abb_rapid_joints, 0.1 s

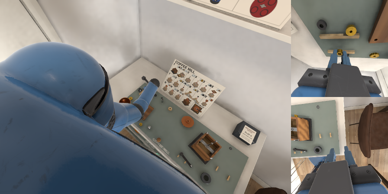R joints 40 -5 124 11 -108 -41, 366 -403 224, 25 2 -97, 9 -100 0, 32. L joints 19 23 54 -25 -63 -116, 555 469 55, 12 44 -89, -96 26 0, 17. Torso joints 779. Base. Camera 82 47 932, 40 37 -84, 67 -74 0
T_ROB_R: MoveAbsJ [40.0,-5.2,124.2,10.8,-108.0,-40.6], vmax, fine, tool0;
T_ROB_R: g_MoveTo 31.7;
T_ROB_L: MoveAbsJ [19.1,22.8,53.9,-24.8,-63.0,-115.8], vmax, fine, tool0;
T_ROB_L: g_MoveTo 17.2;
Set_torso [779.5];
Set_base [0.0,0.0,0.0];

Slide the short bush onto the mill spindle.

T_ROB_R: MoveAbsJ [40.1,-5.3,124.2,10.8,-108.0,-40.7], vmax, fine, tool0;
T_ROB_L: MoveAbsJ [17.8,20.5,58.4,-24.3,-64.9,-117.0], vmax, fine, tool0;
T_ROB_L: g_MoveTo 11.7;
Set_base [0.0,-0.1,0.0];
